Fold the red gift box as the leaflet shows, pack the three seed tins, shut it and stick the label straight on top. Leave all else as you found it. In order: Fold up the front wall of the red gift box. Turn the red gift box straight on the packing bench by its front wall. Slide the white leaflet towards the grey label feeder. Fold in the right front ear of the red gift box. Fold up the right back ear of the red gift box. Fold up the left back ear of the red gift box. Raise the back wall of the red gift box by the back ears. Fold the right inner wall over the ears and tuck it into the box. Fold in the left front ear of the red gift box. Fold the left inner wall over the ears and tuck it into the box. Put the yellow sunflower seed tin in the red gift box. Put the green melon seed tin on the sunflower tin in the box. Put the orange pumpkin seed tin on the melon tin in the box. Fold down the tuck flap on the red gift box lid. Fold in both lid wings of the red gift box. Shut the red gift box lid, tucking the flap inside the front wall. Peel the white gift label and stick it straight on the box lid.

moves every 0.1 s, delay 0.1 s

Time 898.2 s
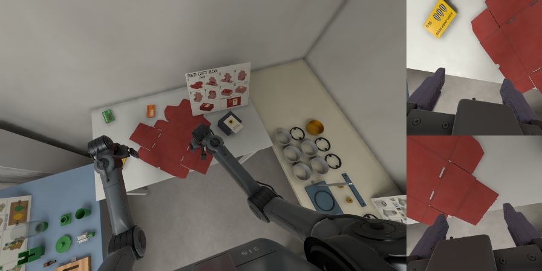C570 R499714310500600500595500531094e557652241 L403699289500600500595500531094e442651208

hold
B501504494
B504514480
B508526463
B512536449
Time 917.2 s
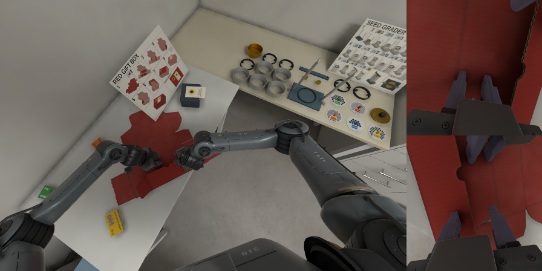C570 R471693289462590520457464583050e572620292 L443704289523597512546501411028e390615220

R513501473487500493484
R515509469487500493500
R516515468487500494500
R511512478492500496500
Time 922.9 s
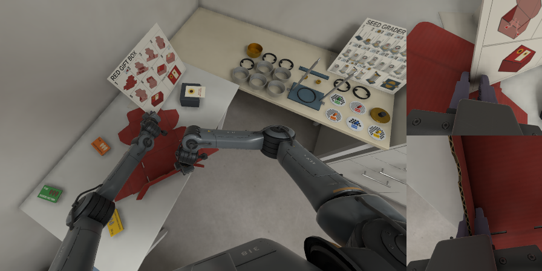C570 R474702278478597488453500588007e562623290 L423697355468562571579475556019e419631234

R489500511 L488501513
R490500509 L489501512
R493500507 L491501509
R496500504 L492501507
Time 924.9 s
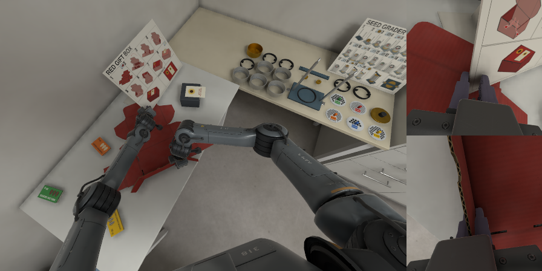C570 R467701285477597491454497589007e556621290 L417698363469562572579475556020e424627241

R506502490
L495505504
hold
R506503490
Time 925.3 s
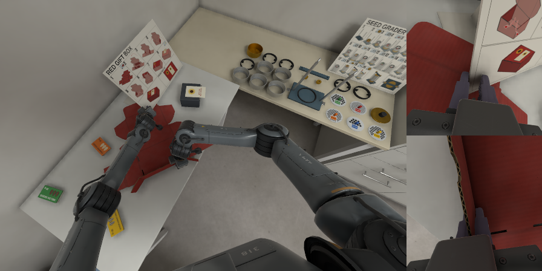C570 R467701285476597492454496589007e557621290 L417698363469562572579475555020e424627241

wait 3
R507503489 L494505505
hold
R507503488 L494506505
L494506506
R508503487 L493506506
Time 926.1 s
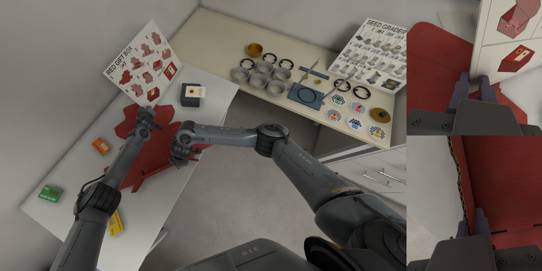C570 R467701285476597493454495589008e557622290 L417698364469562573579475555020e425627241

R508503486
L493507506
R508503485 L492507506
R509503485 L492507506
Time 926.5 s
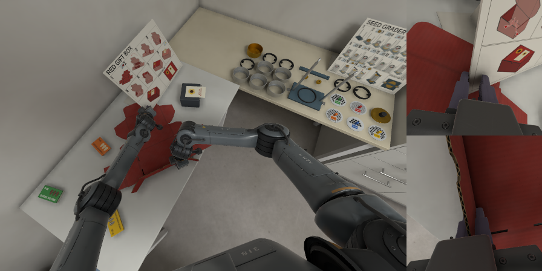C570 R468701285476597493454495589008e557622290 L417698364469561573580475555020e425627241

R509504484 L492507506
hold
hold
hold
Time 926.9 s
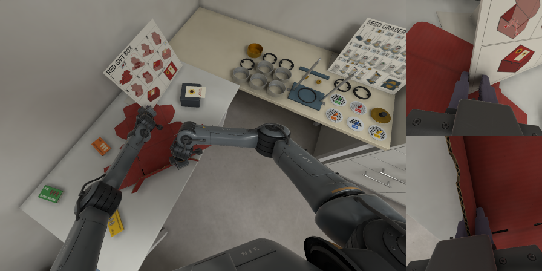C570 R468701285476597494454494589009e558622290 L417698364469561573580474555021e425627241

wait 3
R509504484
hold
R510504483
hold
R510505482
hold
R511505482
R511505481
R511505481
hold
hold
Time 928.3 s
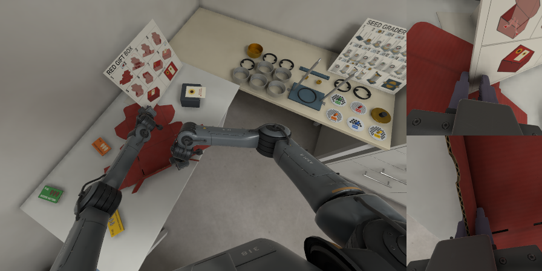C570 R468701284475597495454493589010e559622290 L417698364470561573580474555021e425627241

hold
hold
hold
hold
hold
hold
hold
hold
hold
hold
hold
hold
hold
hold
hold
hold
hold
hold
hold
hold
hold
hold
hold
hold
hold
R511505480
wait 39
R511506480
hold
hold
hold
hold
hold
hold
hold
hold
hold
hold
hold
hold
R511505479
hold
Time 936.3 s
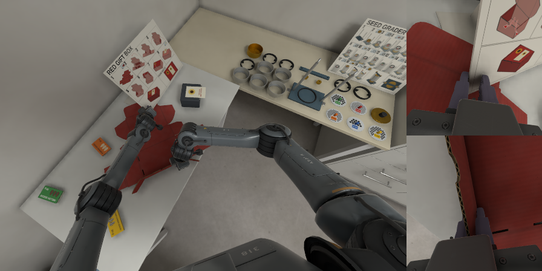C570 R468701284475597495454493589010e559622290 L417698364470561573580474554021e425627241

hold
hold
hold
hold
hold
hold
hold
hold
hold
hold
R511506479
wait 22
R511506479
hold
hold
hold
hold
hold
hold
hold
hold
hold
hold
R511506478
hold
hold
hold
hold
hold
hold
hold
hold
hold
hold
hold
hold
hold
hold
hold
hold
hold
R512506478
hold
hold
hold
hold
hold
hold
hold
hold
